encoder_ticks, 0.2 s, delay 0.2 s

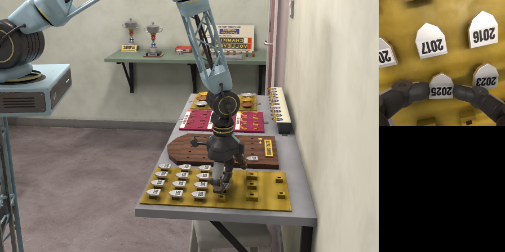R joints 17 54 13 110 -22 16 -54, 662 -52 19, 4 7 -100, 42 90 8, 31, tips 0 -29 159, 30 125 157, 0 25 161, -30 125 157. Torso joints 587. Base. Camera 469 -1407 651, 6 95 -30, 100 -7 0
2247,2665,2194,3304,1800,2229,1435,31,0,-29,159,30,125,157,0,25,161,-30,125,157,587,0,0,2048

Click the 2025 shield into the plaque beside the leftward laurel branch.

2246,2665,2194,3304,1800,2229,1436,16,0,-27,157,30,117,163,0,21,159,-30,117,163,587,0,0,2048
